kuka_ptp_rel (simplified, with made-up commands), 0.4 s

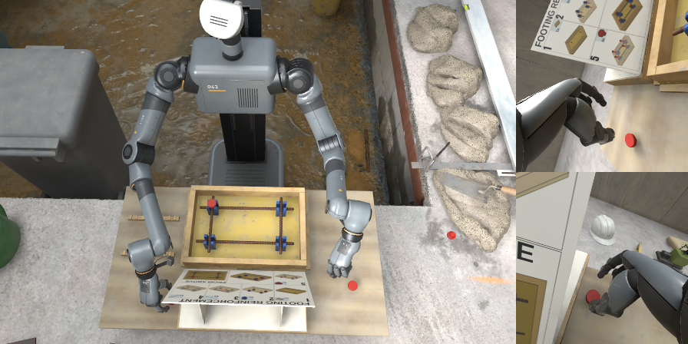R joints 48 33 -36 63 43 -56 44, 762 -214 245, -1 30 -95, 98 -19 -7, 29, tips 17 15 124, 26 78 125, 6 44 75, -13 40 67. L joints 23 29 4 96 36 -72 -39, 668 371 316, 31 26 -91, -78 63 -8, 30, tips 17 -15 123, 26 -78 125, 6 -44 75, -13 -40 67. Torso joints 583. Base. Camera 966 120 1609, -45 -2 -89, -3 100 -1

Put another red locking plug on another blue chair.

R: PTP_REL {A1 -0.06, A2 -0.01, A3 0.01, A4 0.02, A5 -0.04, A6 0.05, A7 0.00}
R: GRIP(29.3)
L: PTP_REL {A1 3.39, A2 0.23, A3 -0.02, A4 -14.05, A5 -3.64, A6 9.00, A7 1.13}
